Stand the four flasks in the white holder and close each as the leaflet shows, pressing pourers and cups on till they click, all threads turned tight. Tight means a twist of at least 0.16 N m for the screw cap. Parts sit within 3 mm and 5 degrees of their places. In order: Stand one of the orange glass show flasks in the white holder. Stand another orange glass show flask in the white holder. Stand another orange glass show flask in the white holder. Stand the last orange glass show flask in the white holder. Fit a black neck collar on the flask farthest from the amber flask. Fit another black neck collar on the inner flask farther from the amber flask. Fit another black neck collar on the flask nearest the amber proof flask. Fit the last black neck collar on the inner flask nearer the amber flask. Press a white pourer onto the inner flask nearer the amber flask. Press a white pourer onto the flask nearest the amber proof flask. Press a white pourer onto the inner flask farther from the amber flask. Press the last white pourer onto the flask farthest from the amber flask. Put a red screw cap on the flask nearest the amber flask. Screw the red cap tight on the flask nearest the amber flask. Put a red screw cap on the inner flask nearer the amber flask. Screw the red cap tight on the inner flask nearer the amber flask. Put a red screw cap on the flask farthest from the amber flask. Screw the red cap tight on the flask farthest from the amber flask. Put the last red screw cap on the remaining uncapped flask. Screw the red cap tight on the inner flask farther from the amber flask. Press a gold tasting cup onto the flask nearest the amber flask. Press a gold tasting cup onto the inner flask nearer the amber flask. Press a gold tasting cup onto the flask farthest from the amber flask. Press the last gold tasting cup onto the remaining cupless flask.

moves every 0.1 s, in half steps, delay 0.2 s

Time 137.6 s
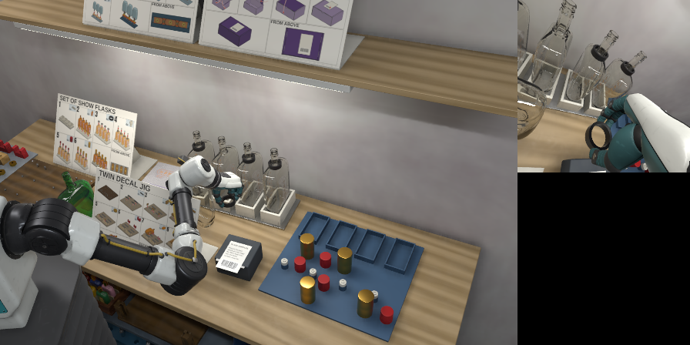C540 R452779550499600500573500568038t515519624i524572626m506571625r490543556l478542551e429747454

R502438587500488500500
R501438588500486500500
R498440588500486497500
R494440590501484498500
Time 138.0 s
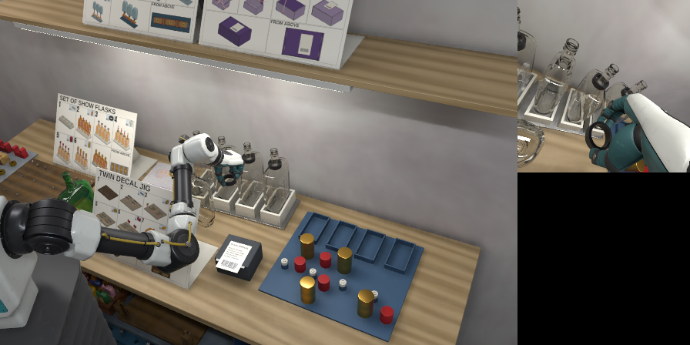C540 R453768566499600500568501574038t515519624i524572626m506571625r490543556l478542551e422748473

R490444589501484498500
R489444591501482498500
R486450591501480498500
R482454583501478498500
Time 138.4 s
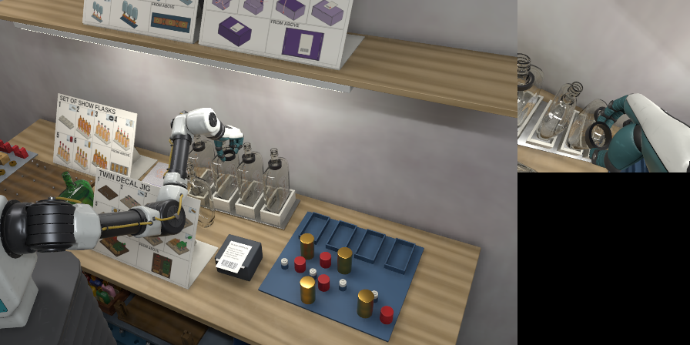C540 R453757584499600499559501580038t515519624i524572626m506571625r490543556l478542551e412739495

R478458572501480498500
R483468550501486498500
R487478528503490500500
R493488512i498489497
